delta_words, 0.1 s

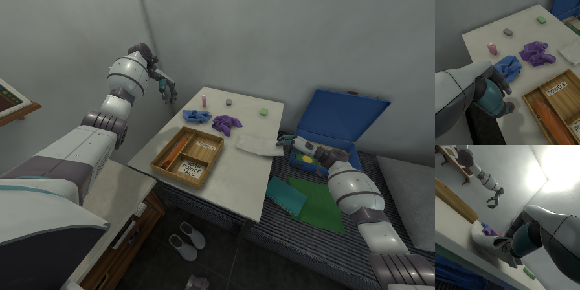R 356 617 546, -56 59 58, -58 -78 25, 0, tips 21 46 154, 29 68 155, 5 64 155. L -283 469 761, 7 85 -52, -49 -42 -76, 22, tips 21 -37 153, 30 -79 155, 6 -80 154. Base. Head 22 49. Camera 689, 0 75 66, 100 0 0

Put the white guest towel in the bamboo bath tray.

R left 14 up 32 away 4 tipnear 2 tipright 5t504533486i499477490m501489494 L down 1 close 1t500501500i500500500m500500500 B500500500
